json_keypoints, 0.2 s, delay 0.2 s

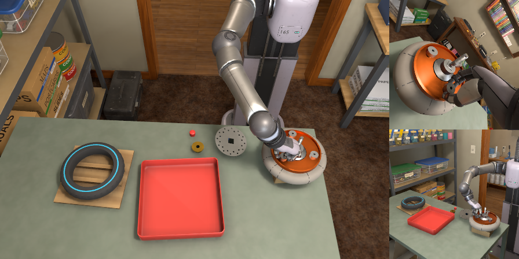R 602 -51 120, 0 0 -100, 2 100 0, 21, tips 14 22 104, 20 56 105, 4 56 105, -8 36 47. Base. Camera 1129 -300 984, -58 -4 -81, -5 100 0
{"arm": {"points": [602.0, -50.8, 240.3, 601.3, -71.2, 120.3, 602.1, -29.8, 120.4], "thumb": [13.5, 22.3, 104.3], "index": [19.8, 56.3, 104.8], "middle": [4.5, 56.3, 105.3], "ring": [-8.3, 36.1, 46.7]}, "base": [0.0, 0.0, 0.000]}

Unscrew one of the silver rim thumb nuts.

{"arm": {"points": [599.9, -50.0, 241.6, 583.2, -65.0, 121.6, 616.5, -34.8, 121.6], "thumb": [13.1, 20.3, 104.3], "index": [19.8, 58.3, 104.6], "middle": [4.5, 57.4, 105.2], "ring": [-8.2, 35.4, 47.4]}, "base": [0.1, 0.0, 0.000]}
